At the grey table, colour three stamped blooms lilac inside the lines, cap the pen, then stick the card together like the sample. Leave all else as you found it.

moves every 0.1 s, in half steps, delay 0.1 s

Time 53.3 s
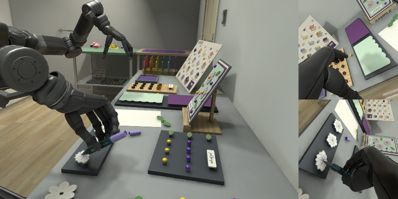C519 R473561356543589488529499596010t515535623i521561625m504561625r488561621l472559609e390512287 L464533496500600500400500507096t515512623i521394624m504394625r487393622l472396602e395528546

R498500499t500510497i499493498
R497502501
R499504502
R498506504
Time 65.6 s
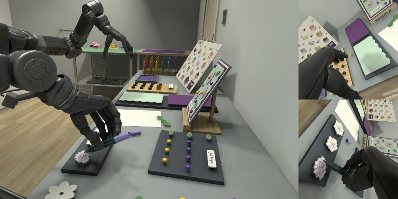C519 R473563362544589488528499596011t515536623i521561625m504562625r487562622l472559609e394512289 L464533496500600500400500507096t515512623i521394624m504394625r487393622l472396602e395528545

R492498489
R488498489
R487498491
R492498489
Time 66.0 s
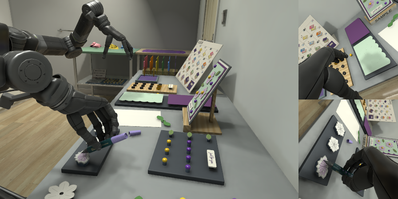C519 R471563360544589488529499596011t515536623i521561625m504562625r487562622l472559609e391512288 L464533496500600500400500507096t515512623i521394624m504394625r487393622l472396602e395528545

R496498487
R497498487
R499498488
R497498487
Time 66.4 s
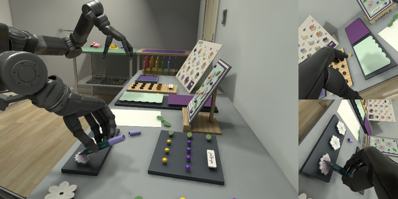C519 R471563358544589488528499596011t515536623i521561625m504562625r487562622l472559609e390513287 L464533496500600500400500507096t515512623i521394624m504394625r487393622l472396602e395528545

R497498487
R501498489
R504498488
R502498488
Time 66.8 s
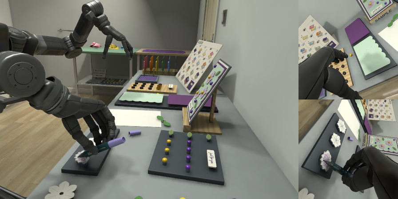C519 R472563355544589488528499596011t515536623i521561625m504562625r487562622l472559609e389513286 L464533496500600500400500507096t515512623i521394624m504394625r487393622l472396602e395528545

R501498489t502511496
R505498494
R508498493
R506498489
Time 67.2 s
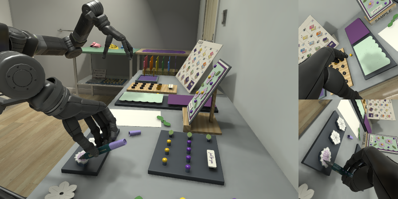C519 R473563354544589488529499596010t516536623i521561625m504561625r487561622l472559609e388513286 L464533496500600500400500507096t515512623i521394624m504394625r487393622l472396602e395528545

R505498491
R508498497
R511498501t501512496i499491497
R511498497
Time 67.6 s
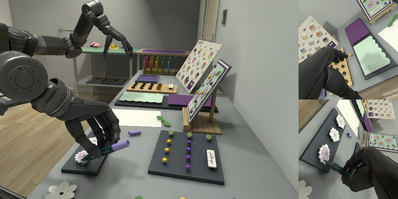C519 R475563353544589488528499596010t516536623i521561625m504561625r487561622l472559609e389513287 L464533496500600500400500507096t515512623i521394624m504394625r487393622l472396602e395528545

R510498494
R508498497
R504498505
R501498512
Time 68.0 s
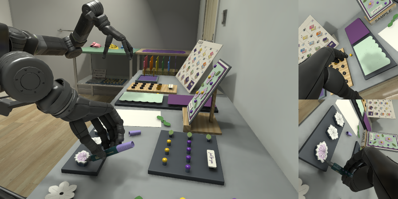C519 R477563352543589488528499596010t516536623i520561625m504561625r487561622l472559609e390513287 L464533496500600500400500507096t515512623i521394624m504394625r487393622l472396602e395528545

R500498513e507494504
R502498514e509492505
R501498512
R495498509
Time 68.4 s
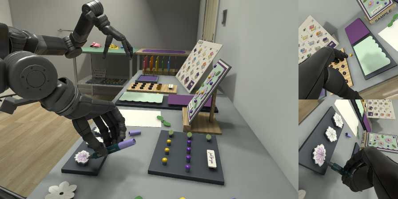C519 R477563355543589488529499596010t516536623i520561625m504561625r487561622l472559609e392512288 L464533496500600500400500507096t515512623i521394624m504394625r487393622l472396602e395528545

R491496509
R493496510
R495498509
hold
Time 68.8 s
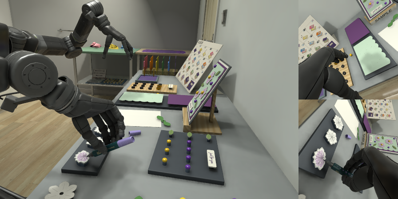C519 R476563357544589488528499596010t516536623i520561625m504561625r487561622l472559609e393512288 L464533496500600500400500507096t515512623i521394624m504394625r487393622l472396602e395528545

hold
hold
R498498504
R498498508
R497498510
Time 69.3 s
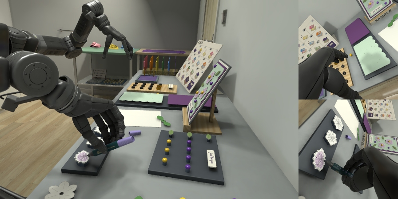C519 R476563358544589488528499596010t516536623i520561625m504561625r487561622l472559609e393512289 L464533496500600500400500507096t515512623i521394624m504394625r487393622l472396602e395528545

R494498511
R496498512
R496498512
R492498507
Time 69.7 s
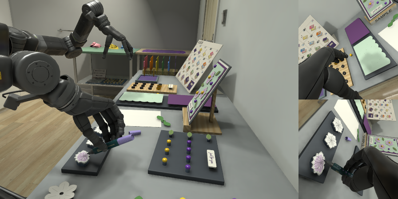C519 R476563360544589488528499596010t516536623i520561625m504561625r487561622l472559609e394512289 L464533496500600500400500507096t515512623i521394624m504394625r487393622l472396602e395528545

R487498503t500512496m500498500r500498500
R489496503
R491496509
R490498511
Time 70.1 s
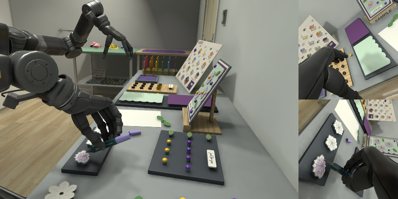C519 R474563361544589488529499596010t515536623i520561625m504561626r487561622l472559609e394512289 L464533496500600500400500507096t515512623i521394624m504394625r487393622l472396602e395528545

R489498508
R490498497
R492498489t500511497r500498499
R490498488
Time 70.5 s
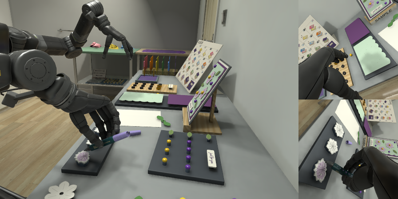C519 R473563362544589487529499596010t515536623i520561625m504561626r487561622l472559609e393512288 L464533496500600500400500507096t515512623i521394624m504394625r487393622l472396602e395528545

R490498493
R493498492t500510497i500492498r500499500
R495498488t500509497i500493498m500499499
R493498487
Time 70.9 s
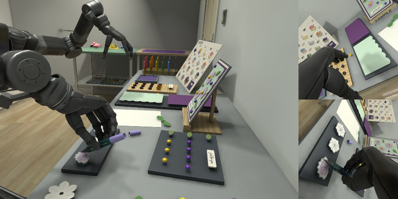C519 R471563360544589488528499596011t515535624i520561625m504561626r487560622l472559609e391512287 L464533496500600500400500507096t515512623i521394624m504394625r487393622l472396602e395528545

R491498491t500508497
R495498493t500507498i500494498
R500498491
R501498489t500509497i500493498
